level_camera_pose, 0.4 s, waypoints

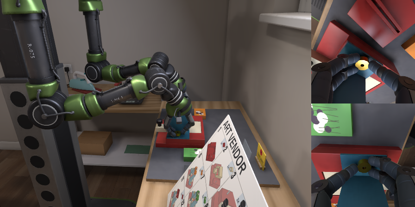R 65 427 738, 0 97 22, -100 0 0, 17, tips 0 -17 144, 12 17 146, -12 16 146. L 87 428 910, 10 97 -21, 91 0 42, 15, tips 0 17 144, 12 -14 145, -12 -15 146. Base. Camera 506, -2 39 92, 100 5 0
R516607434500597522400500500017t500500500i500500500m500500500 L522607477510597479591500542015t500500500i500500500m500500500 B500500500

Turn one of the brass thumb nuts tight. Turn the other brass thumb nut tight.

R516607434513598518420500560000t500509497i500492498m500492497 L522607477495597478598500480000t500490496i500508497m500509497
